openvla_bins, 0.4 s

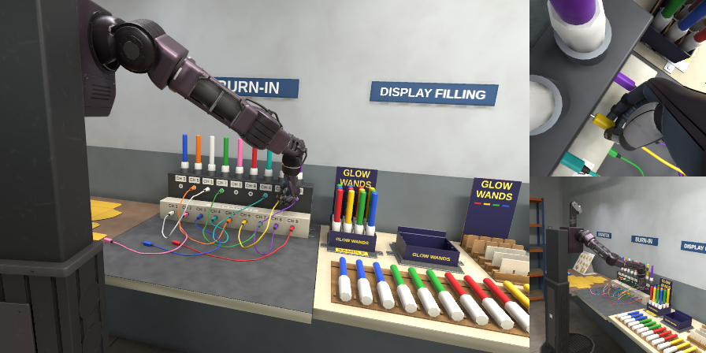R 57 81 1059, -63 62 46, 69 72 -2, 4, tips 12 30 104, 20 48 106, 6 46 105, -9 34 53, -18 33 48. Base. Camera 421, 5 -98 -20

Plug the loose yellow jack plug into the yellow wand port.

128 123 134 128 128 128 0 129 132 124 128 124 126 128 124 126 128 128 126 128 128 126 128 128 128
